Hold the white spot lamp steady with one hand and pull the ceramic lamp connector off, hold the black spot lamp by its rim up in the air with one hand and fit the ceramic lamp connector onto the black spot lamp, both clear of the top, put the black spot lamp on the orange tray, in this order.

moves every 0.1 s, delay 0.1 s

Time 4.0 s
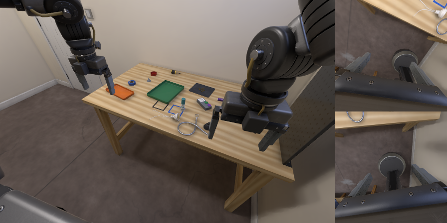C541 R539572304500600500595500469110e578471259 L431573366500600500595500470110e391497318

hold
B500500503
B501500511
B502500522
B504500534
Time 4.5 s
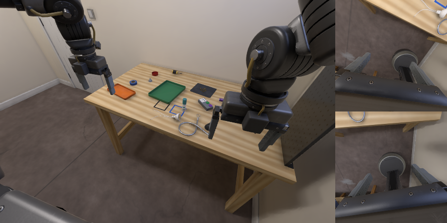C541 R539572304500600500595500469110e578471258 L430573366500600500595500470110e392497319

L498501500 B505500544
L498500500 B506500554
R499500501 L498500500 B506500562
R499500500 B507500570
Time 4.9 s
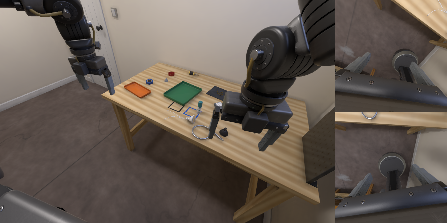C541 R539572305500600500595500469110e578471259 L430573366500600500595500470110e391497318

L499500499 B508501575
L499500499 B509501579
B509501582
B509501583
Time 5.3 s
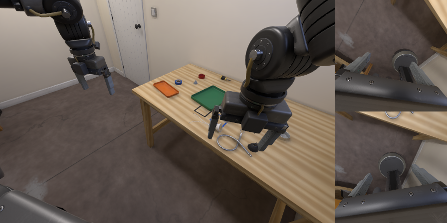C541 R539572305500600500595500469110e579471256 L430573366500600500595500470110e393497320

R500499499 B509501584
R499499499 B509501582
B508501576
B507501573
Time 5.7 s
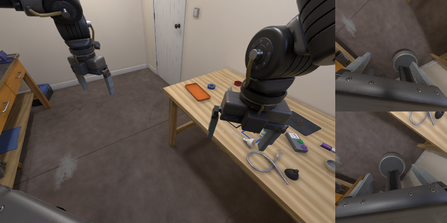C541 R539572305500600500595500469110e579471256 L430573366500600500595500470110e393497320

B507501567
R501500499 B506501558
B505500549
L501500500 B504500539
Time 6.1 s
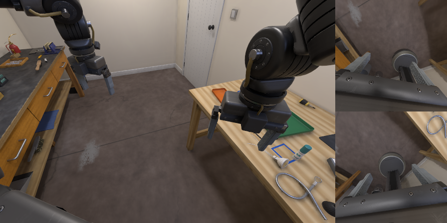C541 R539572305500600500595500469110e579471258 L430573365500600500595500470110e392497319

B503500529
L502499500 B502500517
R502500499 L503499500 B502500507
B506500501
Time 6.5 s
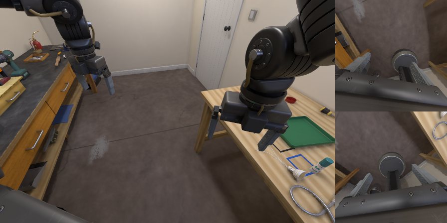C541 R539572305500600500595500469110e578471259 L430573366500600500595500470110e391497318

B515500499
B525500499
L500502504 B535500499
B544500498
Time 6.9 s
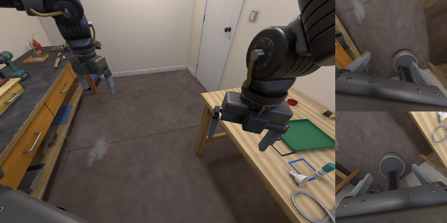C541 R539572305500600501595500469110e578471259 L431573366500600500595500469110e391497317

B553500498
B559500499
B565500499
B569500499
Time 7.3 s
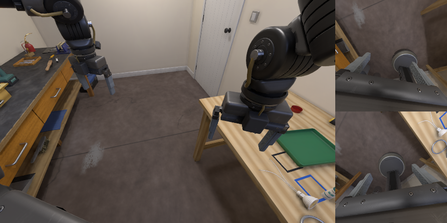C541 R539572305500600500595500469110e577471256 L431573366500600500595500470110e390497315

B571500499
B574500500
B573500500
B570500499
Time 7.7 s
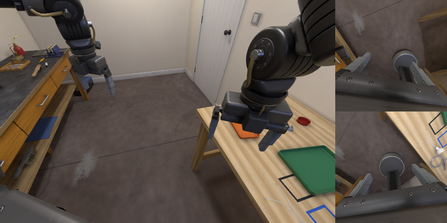C541 R539572304500600500595500469110e577471256 L430573366500600500595500470110e390497315

B569500499
B563500500
B559500500
B552500500
